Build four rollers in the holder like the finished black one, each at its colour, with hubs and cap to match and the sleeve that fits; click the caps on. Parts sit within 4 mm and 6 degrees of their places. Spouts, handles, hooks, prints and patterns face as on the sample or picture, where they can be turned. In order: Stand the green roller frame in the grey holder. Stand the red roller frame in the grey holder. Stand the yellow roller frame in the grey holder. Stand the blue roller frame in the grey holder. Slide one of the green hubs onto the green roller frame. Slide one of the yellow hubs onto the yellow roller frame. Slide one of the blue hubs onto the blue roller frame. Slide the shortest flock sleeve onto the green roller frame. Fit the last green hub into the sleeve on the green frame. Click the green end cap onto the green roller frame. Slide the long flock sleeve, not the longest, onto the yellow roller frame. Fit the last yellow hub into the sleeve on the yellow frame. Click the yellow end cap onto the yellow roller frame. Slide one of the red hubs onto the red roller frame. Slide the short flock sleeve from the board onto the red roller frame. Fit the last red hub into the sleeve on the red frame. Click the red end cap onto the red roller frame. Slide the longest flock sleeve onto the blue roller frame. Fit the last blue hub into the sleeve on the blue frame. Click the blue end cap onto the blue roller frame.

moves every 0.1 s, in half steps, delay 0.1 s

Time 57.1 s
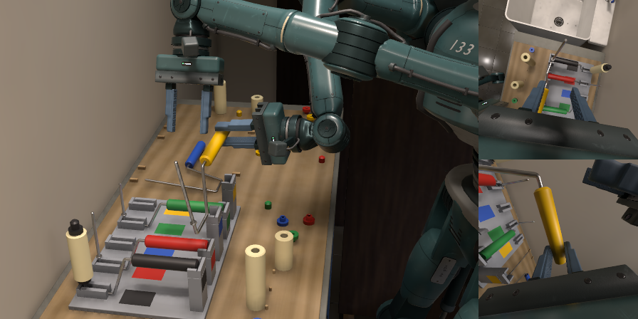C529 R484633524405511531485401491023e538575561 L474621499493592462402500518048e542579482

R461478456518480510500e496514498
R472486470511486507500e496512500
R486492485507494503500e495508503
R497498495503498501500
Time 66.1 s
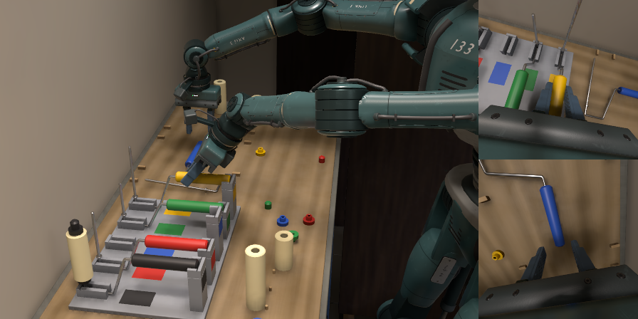C529 R469684630499600500403499524048e541607631 L466675550440579512517498599023e538606486

R498516497 L500504500500500500521
R498530492
R498542489501498497500
R496544490 L499496498
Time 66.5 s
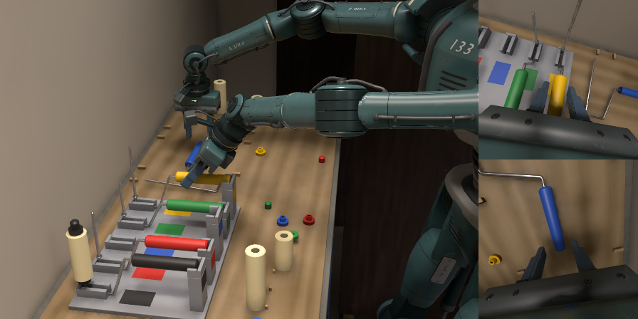C529 R469689629500600500403500523048e540609630 L466675550440579512517498599039e539606486

R498540492 L500480500e498482501
R499530498500500500460 L501466497500498500504
R500516500500500500460 L505462492499494498500
R502506499500500500460 L507466481496488498500
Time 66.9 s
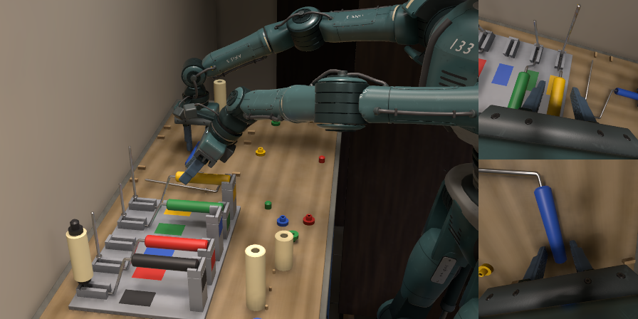C529 R468696628501600500403501523038e538614625 L466670550440579511515498599048e538603485

R500498500501500502466 L513472471496478498500
L519476462495470496500
L522476456494468494500
R499498498 L523476453494466494500
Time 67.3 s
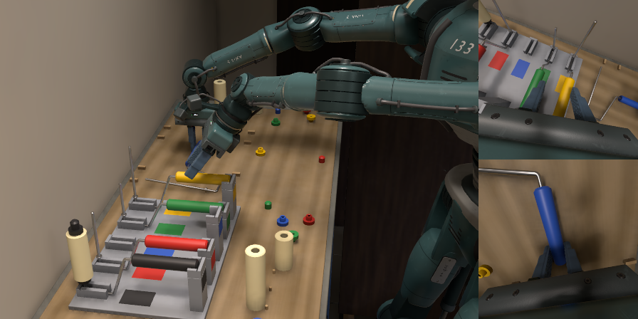C529 R468696628500600501403500523023e538614625 L469664543441581498498501600048e538597483

R499482498 L525478452494464494500
R497460499498500501500 L526476454494464494500
R497432502499500505500 L526476454491466494500
R497412499499498510500 L526476454491466494500
